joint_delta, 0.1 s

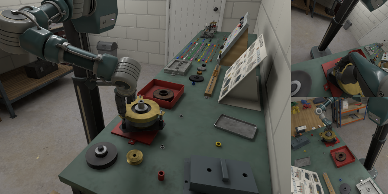R joints 68 75 -89 92 118 -85 -116, 380 -347 121, -1 -1 -100, -60 80 0, 5, tips 14 37 124, 24 56 125, 6 57 124, -10 40 58, -21 40 53. Torso joints 827. Base. Camera 713 -848 534, -37 78 -51, 91 42 -2

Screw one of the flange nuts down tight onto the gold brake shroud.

R456590516563557696704495t503513496i498495499m500494498r499501499l500500499 B500500500
